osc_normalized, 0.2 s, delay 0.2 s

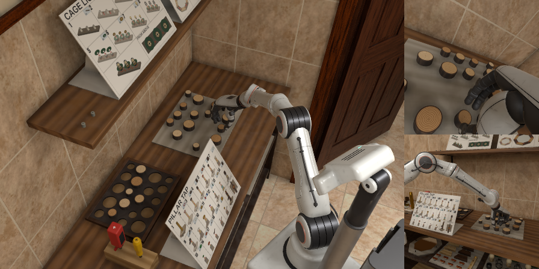R 776 -291 61, 4 9 -100, 100 -3 3, 40, tips 21 36 176, 34 97 178, 9 97 178, -14 57 94, -30 55 85. Base. Camera -177 746 1523, 49 -46 -74, -68 -73 1

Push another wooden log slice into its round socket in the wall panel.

[0.000, 0.005, -0.005, 0.000, 0.000, 0.000, 0.58, 0.001, -0.014, 0.001, 0.000, -0.029, 0.000, -0.006, 0.004, 0.001, 0.000, 0.000, 0.000, 0.000, 0.000, 0.000, 0.000, 0.000, 0.000]
